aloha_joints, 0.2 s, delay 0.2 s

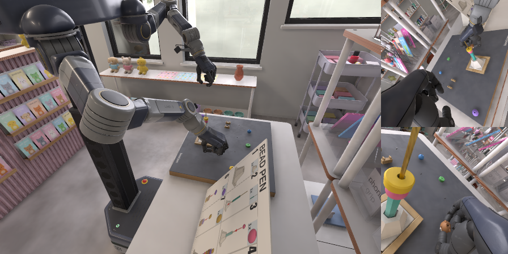R joints 29 74 -118 91 29 -50 82, 509 -67 35, 0 0 -100, 98 21 0, 9, tips 17 28 106, 18 62 108, 6 43 72, -10 40 64, -21 39 57. L joints 77 103 -106 124 81 -34 17, 400 211 203, 0 0 -100, -82 57 0, 15, tips 17 -26 106, 17 -69 108, 6 -43 74, -10 -41 66, -22 -39 59. Torso joints 705. Base. Camera 602 -642 577, -26 78 -58, 96 29 -4
[1.345, 1.791, -1.853, 2.162, 1.408, -0.589, 0.300, 0.16, 0.017, -0.026, 0.106, 0.017, -0.069, 0.108, 0.006, -0.043, 0.074, -0.010, -0.041, 0.066, -0.022, -0.039, 0.059, 0.511, 1.292, -2.064, 1.592, 0.506, -0.874, 1.440, 0.10, 0.017, 0.028, 0.106, 0.018, 0.062, 0.108, 0.006, 0.043, 0.072, -0.010, 0.040, 0.064, -0.021, 0.039, 0.057, 0.705, 0.000, 0.000, 0.000]

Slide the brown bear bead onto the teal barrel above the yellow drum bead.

[1.347, 1.795, -1.848, 2.163, 1.415, -0.590, 0.297, 0.16, 0.017, -0.026, 0.106, 0.017, -0.068, 0.108, 0.006, -0.043, 0.074, -0.010, -0.041, 0.066, -0.021, -0.039, 0.059, 0.536, 1.509, -2.005, 1.742, 0.747, -0.812, 1.239, 0.07, 0.017, 0.029, 0.106, 0.018, 0.059, 0.107, 0.006, 0.043, 0.070, -0.010, 0.041, 0.062, -0.021, 0.040, 0.056, 0.704, 0.000, 0.000, 0.000]
